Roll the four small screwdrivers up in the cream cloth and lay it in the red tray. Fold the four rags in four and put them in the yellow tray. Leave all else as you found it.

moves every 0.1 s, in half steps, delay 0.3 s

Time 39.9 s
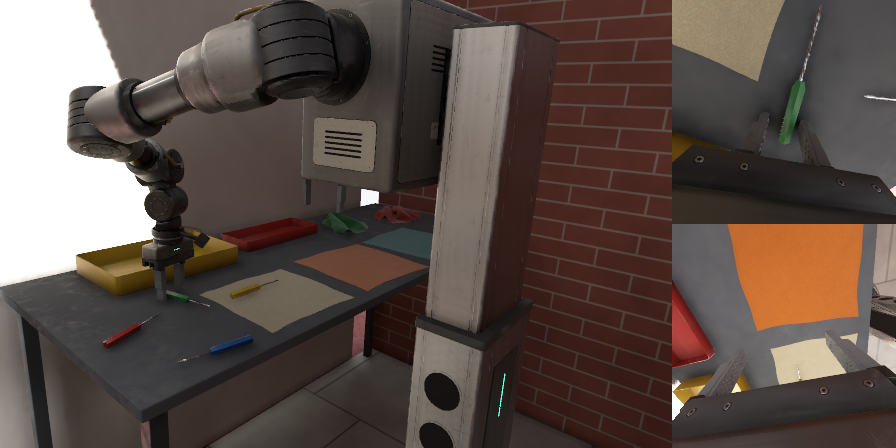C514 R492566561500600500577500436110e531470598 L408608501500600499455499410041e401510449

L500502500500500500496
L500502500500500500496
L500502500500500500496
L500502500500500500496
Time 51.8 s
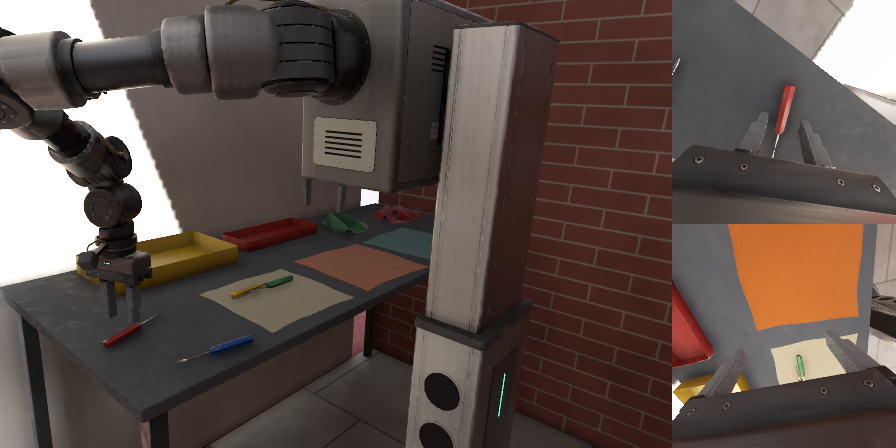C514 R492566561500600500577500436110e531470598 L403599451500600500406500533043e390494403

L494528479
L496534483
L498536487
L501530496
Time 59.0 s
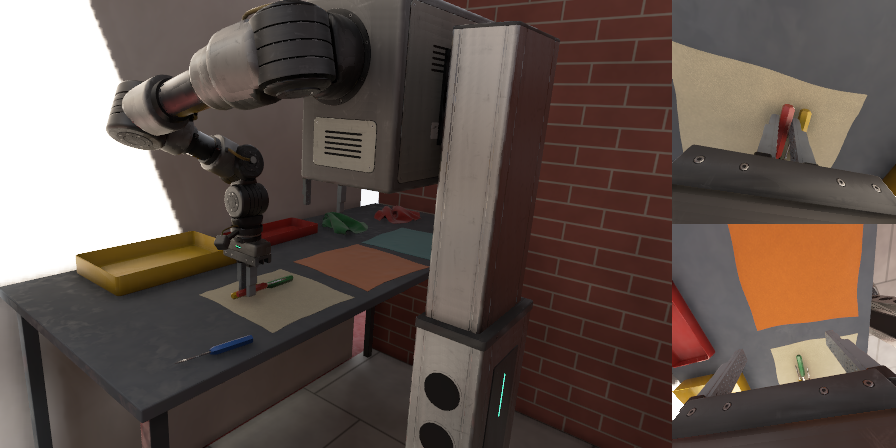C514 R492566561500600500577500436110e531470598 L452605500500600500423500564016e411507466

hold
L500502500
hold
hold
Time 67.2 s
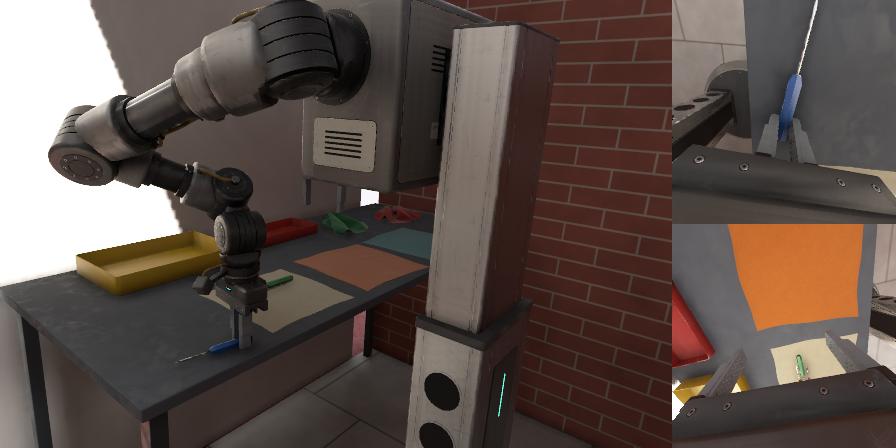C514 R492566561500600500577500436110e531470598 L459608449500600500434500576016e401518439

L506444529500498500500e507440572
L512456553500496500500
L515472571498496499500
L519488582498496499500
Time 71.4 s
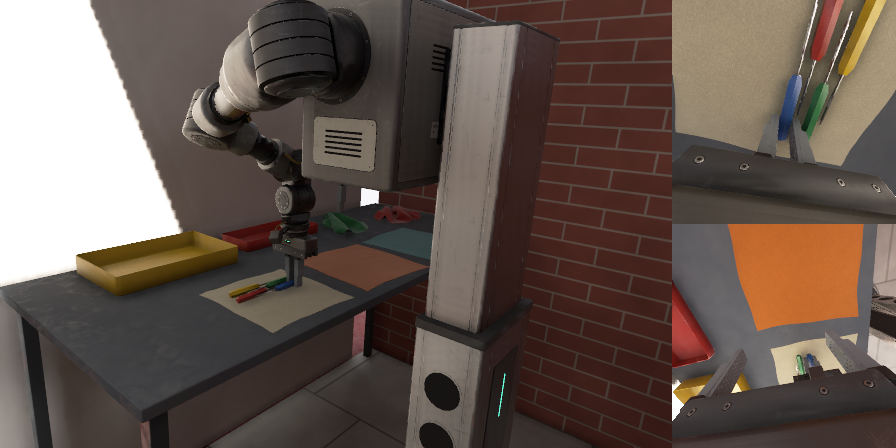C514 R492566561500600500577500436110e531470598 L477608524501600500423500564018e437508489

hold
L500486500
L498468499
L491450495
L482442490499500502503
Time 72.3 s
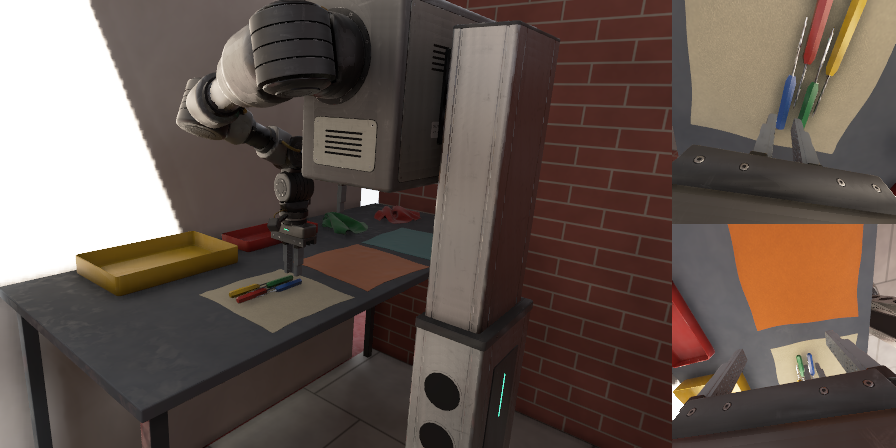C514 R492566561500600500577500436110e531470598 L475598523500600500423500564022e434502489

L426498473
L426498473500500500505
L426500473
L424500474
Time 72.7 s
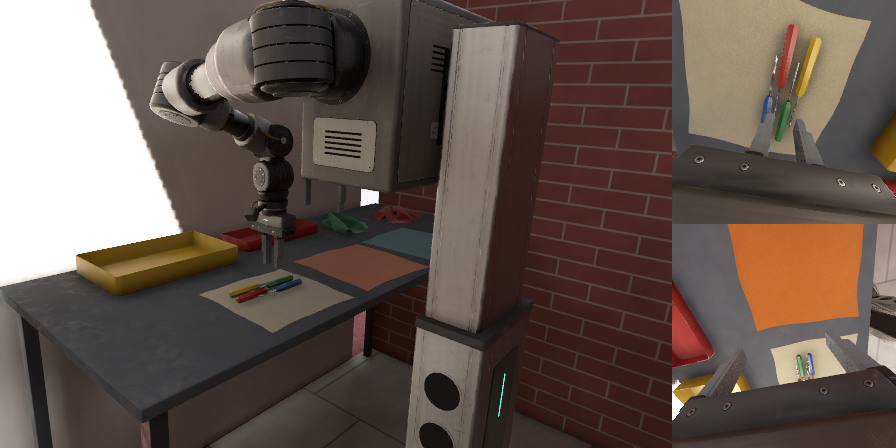C514 R492566561500600500577500436110e531470598 L462594519500600500423500564028e423496483

L424500474499500502500
L429500476499500502503
L446500480
L466502487
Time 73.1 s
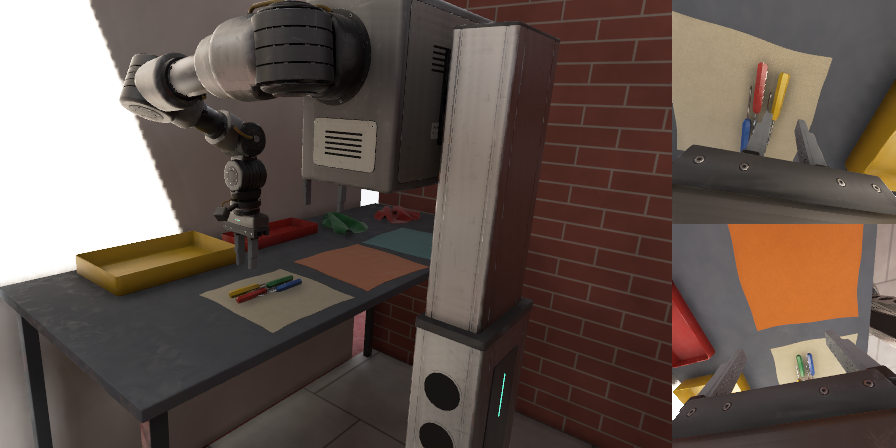C514 R492566561500600500577500436110e531470598 L447593514500600500423500564033e413494473

L485502495
L496502499
hold
hold
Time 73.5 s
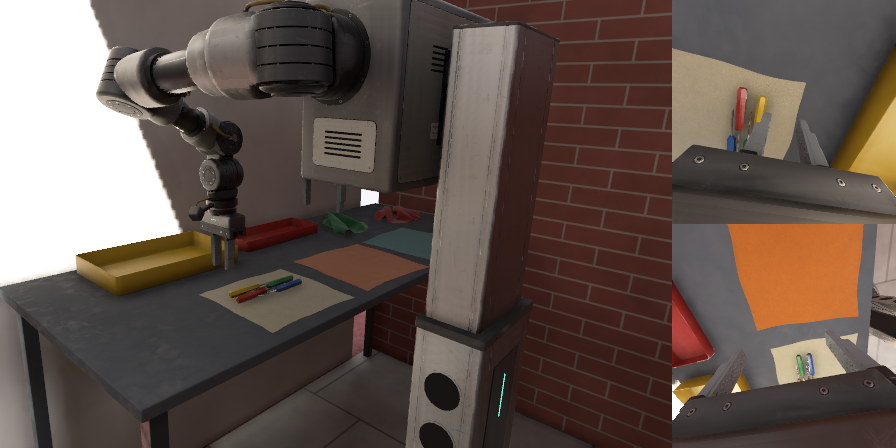C514 R492566561500600500577500436110e531470598 L435593510500600500423500564036e407493466

R490510494500500500494
R479522485500500500480
R464534474 L500504500
R451542468500500500481
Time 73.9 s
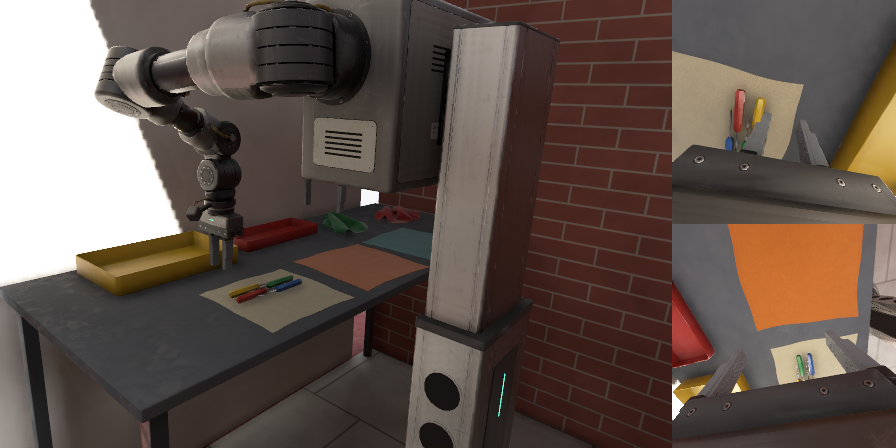C514 R492566561500600500577500436110e531470598 L435593510500600500423500564036e407493466

R445546466 L500506500
R448548466500500500487
R449548464 L500504500
R449548464500500500488 L500504500
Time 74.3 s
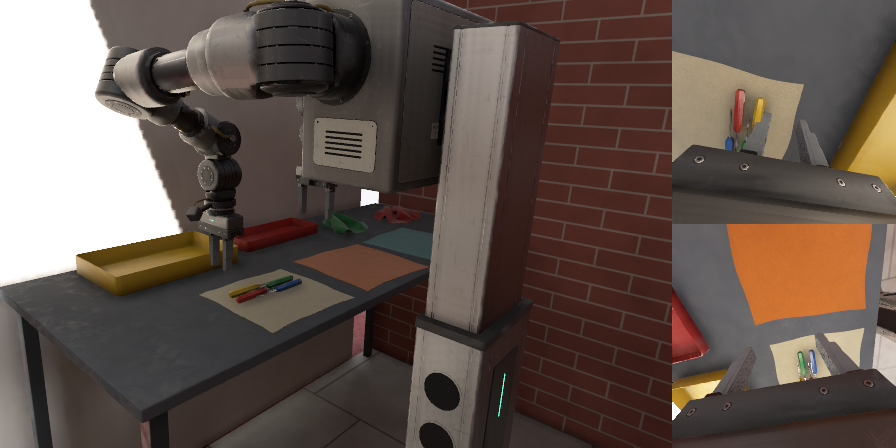C514 R484573556500600500577500436077e520476593 L435593510500600500423500564036e407493466

R448548466e446532459 L500506500
R449550467502500501488 L500508500
R451552468 L500510500
R457556471500500500496 L500516500
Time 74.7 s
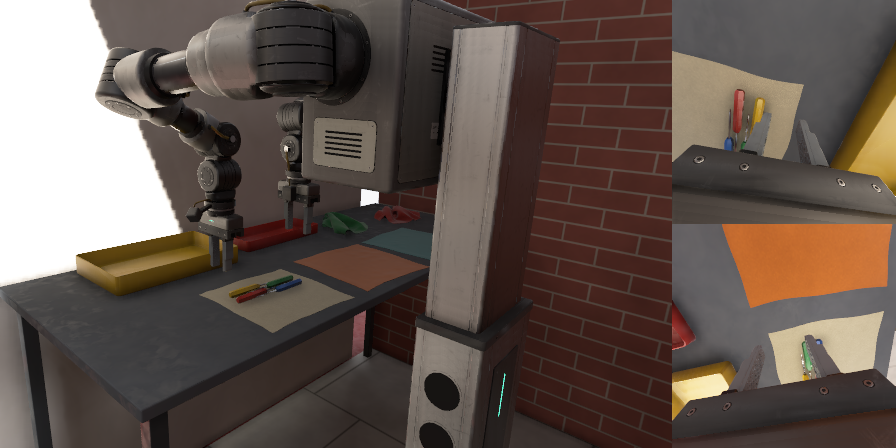C514 R475581550500600500577500436051e511483588 L435593510500600500423500564036e407493466

R466562478 L500530500e505512504
R478566486 L500542500
R490556494 L501540498
R497536497 L502528501
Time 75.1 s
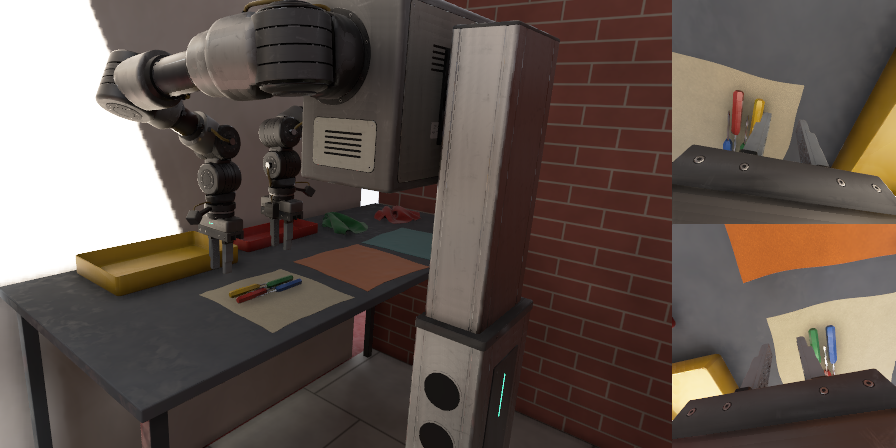C514 R465592544501600500577500436035e502490579 L435595510500600500423500564036e408495466

L502514501
L500506500
hold
R500502500
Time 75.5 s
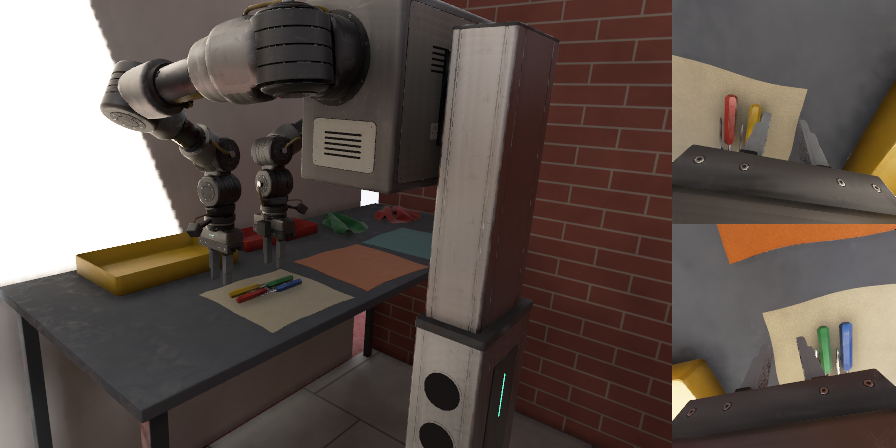C514 R462602542501600500577499436035e499499575 L435602510500600499423500564036e409499467

hold
hold
hold
R502504501
hold
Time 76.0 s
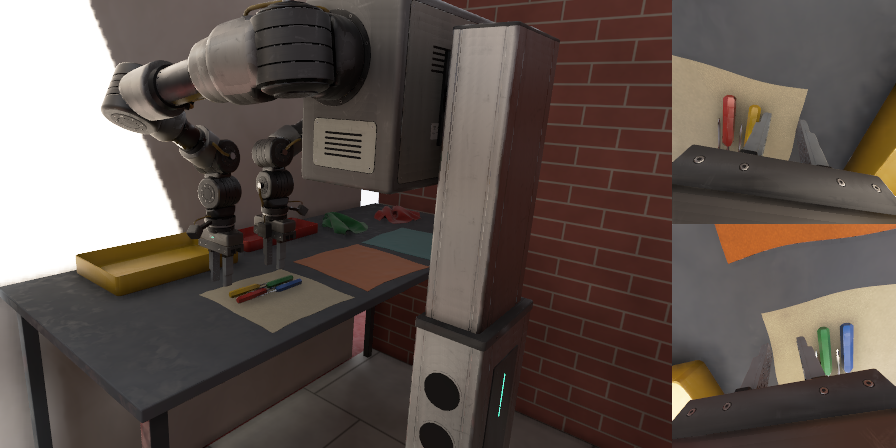C514 R462603542500600500577500436035e499499575 L435603510500600500423500564036e409499467

R500504500
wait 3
R500504500 L501506498
R500508500 L501510498
R501514498 L500516500
R501518498 L500518500
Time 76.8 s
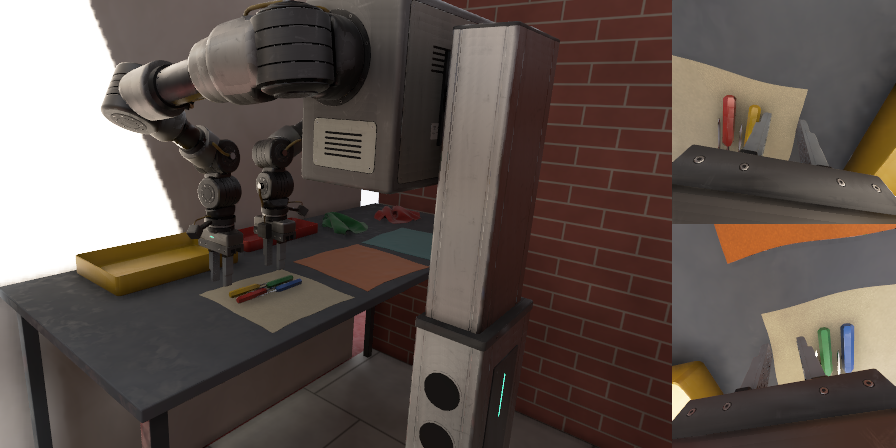C514 R462603542500600500577500436035e499499575 L435603510500600500423500564036e409499467

R500520500 L500520500
R500518500 L500520500
R500514500 L500516500
R500510500 L503510500
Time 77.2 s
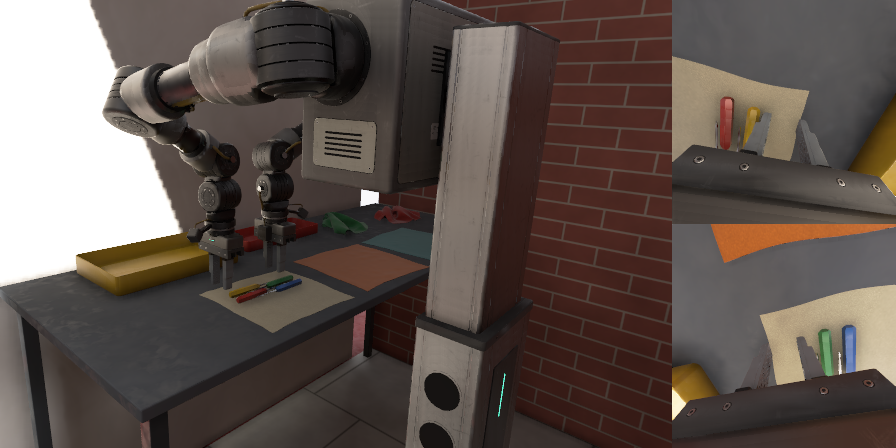C514 R462605542501600500577500436035e499501575 L435605510500600499423500564036e410501467

hold
hold
L500502500
hold
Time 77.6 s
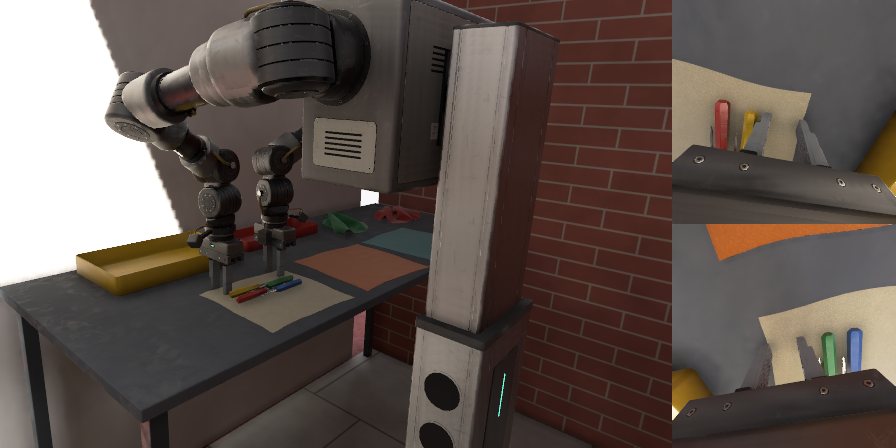C514 R462608542500600500577500436035e499503574 L435608510500600499423500564036e410503467

hold
R500504500
R500506500 L500506500
L500508500
R500508500 L500508500
R500508500 L500508500
R500508500
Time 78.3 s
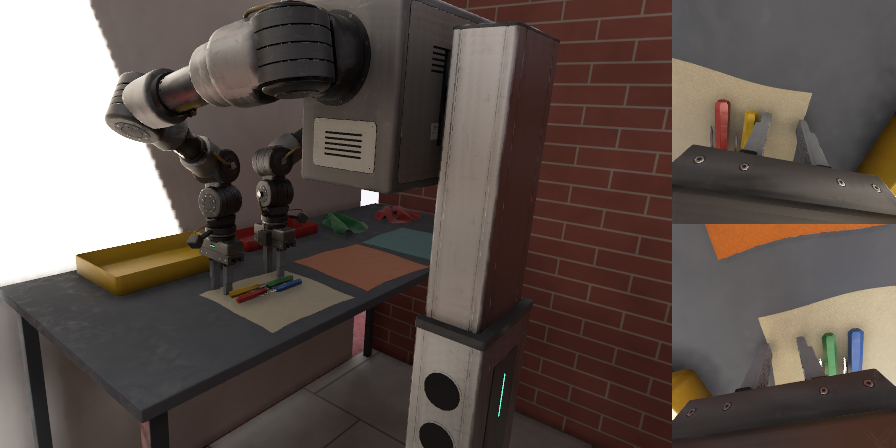C514 R462608542500600500577500436035e499503574 L435608510500600500423500564036e411504467

R500510500500500500495 L500508500500500500495
hold
R502508501
hold
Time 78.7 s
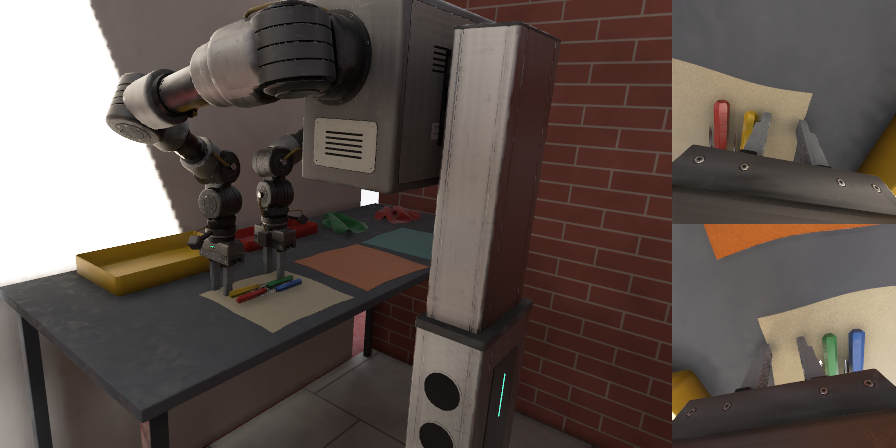C514 R462609542500600500577500436035e499504574 L435608510499600500423500564036e411504467

R500506500500500500496 L498506499500500500495
hold
R500508500
L498508499
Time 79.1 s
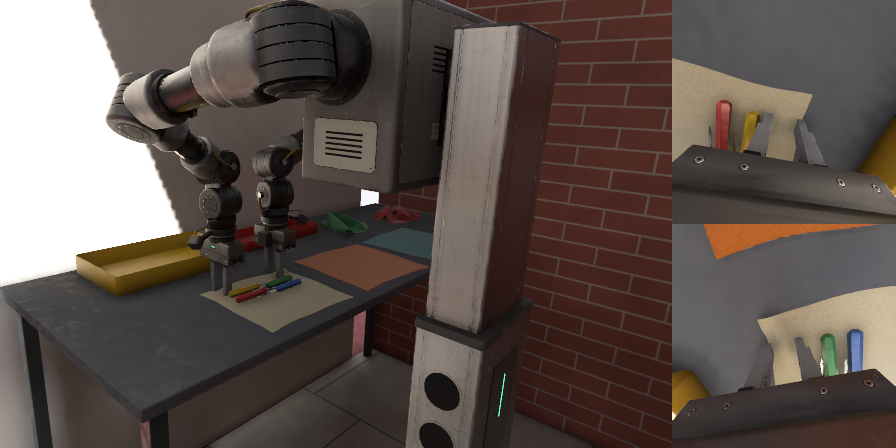C514 R462609542500600500577500436031e499504574 L435608510499600500423500564031e411504467

R502506501500500500495 L498508499500500500496
hold
hold
R500508500
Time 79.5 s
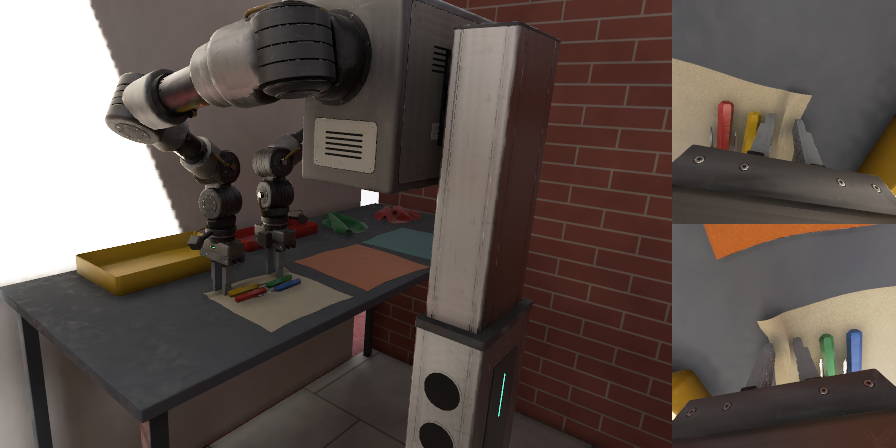C514 R462609542500600500577500436027e499504574 L435608510499600500423499564026e410504467

R500508500500500500496 L497506500500500500495
hold
L497508500
hold
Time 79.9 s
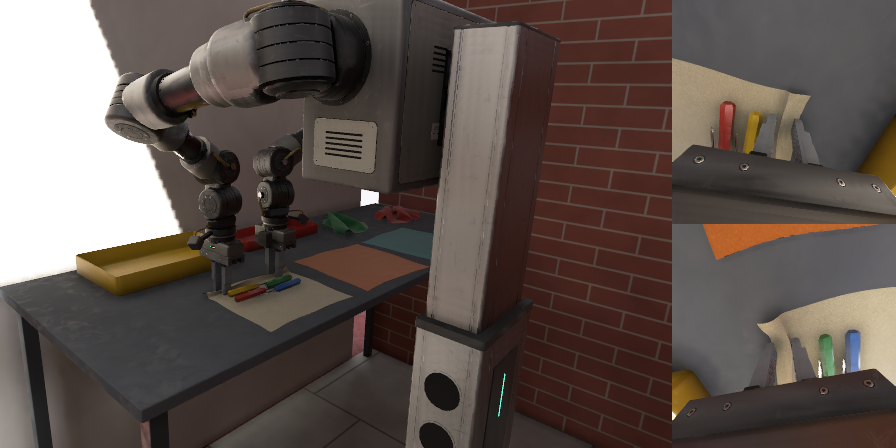C514 R462609542500600500577500436018e499504574 L435608510500600500423499564018e410504467

R499506502498500499495 L498508499499500502496
hold
R500508503
hold
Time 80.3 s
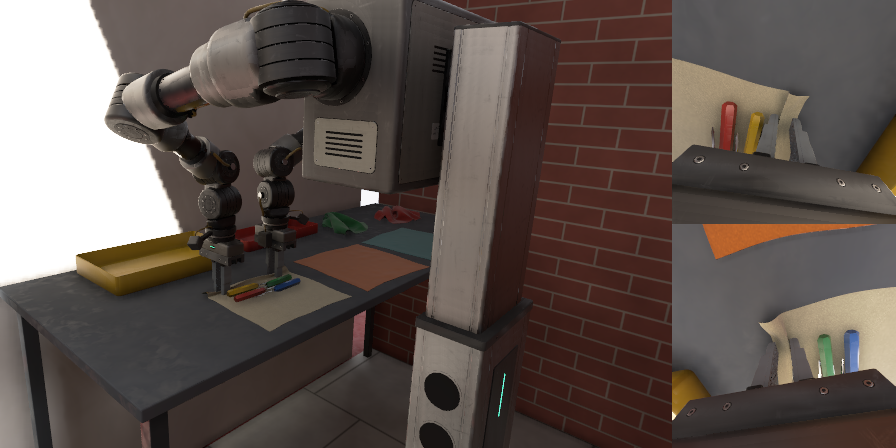C514 R462609542500600500577501436018e500504574 L435608510500600501423499564018e410504467

R502508501500500500496 L500508500498500499496
hold
hold
hold
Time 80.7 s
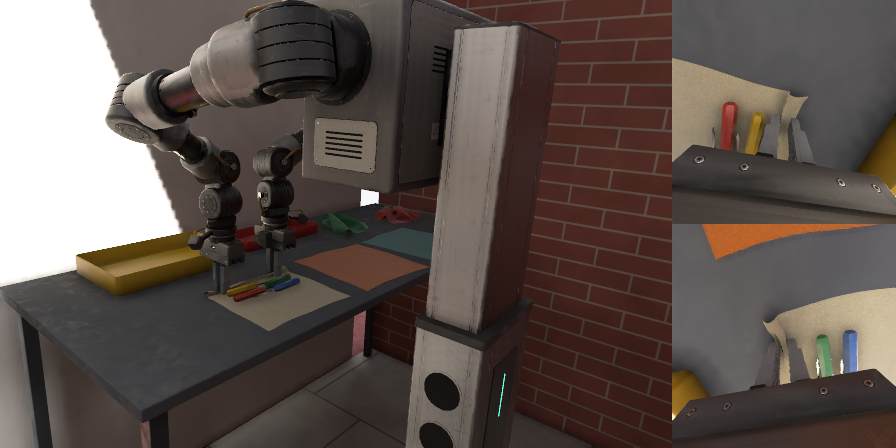C514 R462609542500600500577500436013e500504574 L435608510499600500423499564014e410504467

hold
hold
R500508500501500498497 L498506499500500500497
hold
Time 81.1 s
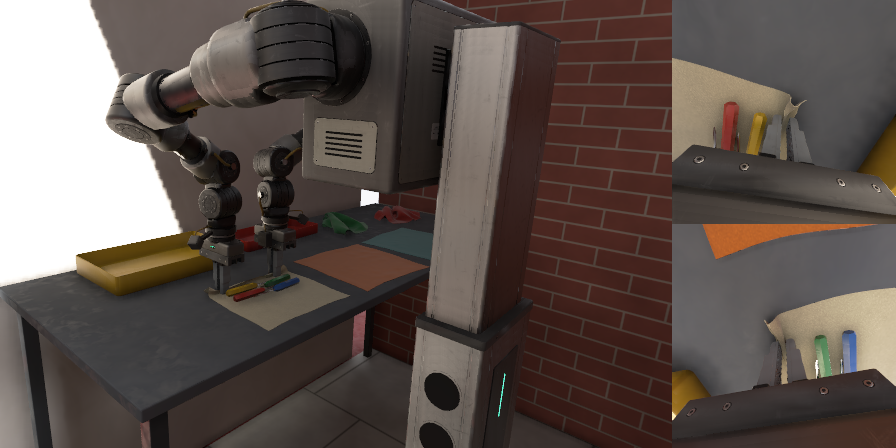C514 R462609542500600500577500436008e500504574 L435608510500600500423500564010e411504467

L500508500
L500508500500502500504
R502506501 L500508500500502500495
hold
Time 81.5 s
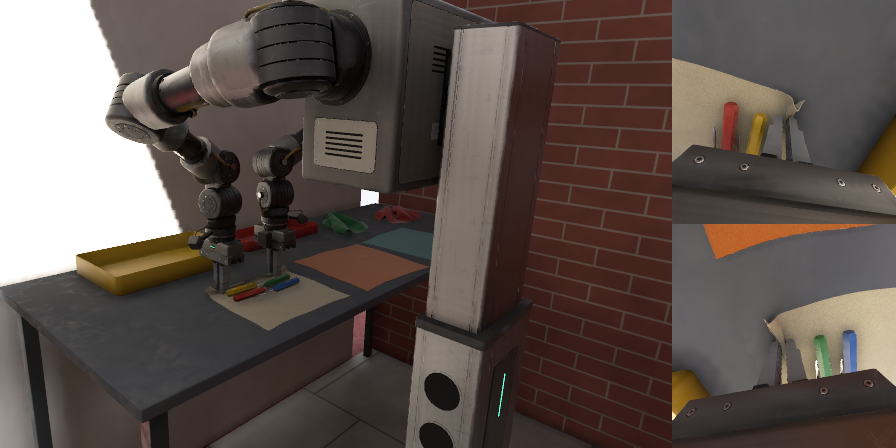C514 R462609542500600500577500436007e499504574 L435608510499600500423500564003e410504467

R502508501
hold
hold
hold
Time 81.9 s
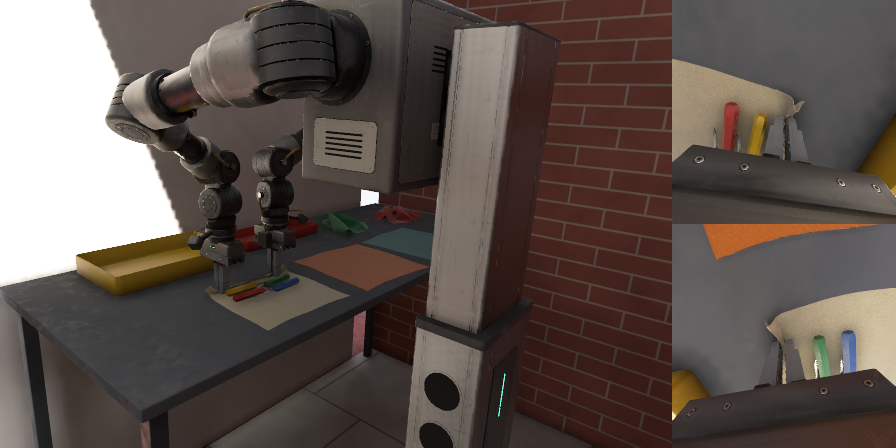C514 R462609542500600500577500436006e499504574 L435608510499600500424499564004e410504467

hold
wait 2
L498506499
hold
L498508499
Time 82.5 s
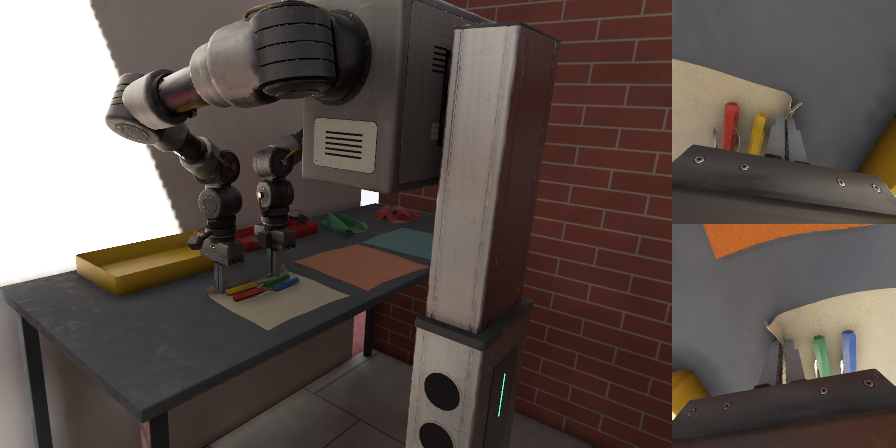C514 R462609542500600500577500436006e499504574 L435608510499600500424499564002e410504467

hold
hold
hold
hold
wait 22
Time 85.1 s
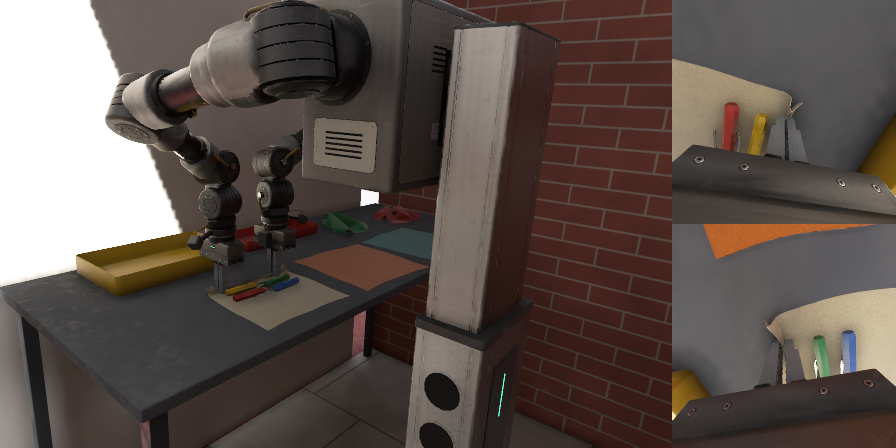C514 R462609542500600500577500436006e499504574 L435608510500600500424499564002e410504467

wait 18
R502504501500500500500 L500504497
R503500500502500501500 L503500497
R504494498 L504494495500498503500
R505488497502500504500 L505488494503498505500
R505484497503500505500 L505486494
R507486495503500505500 L508488494505500504500
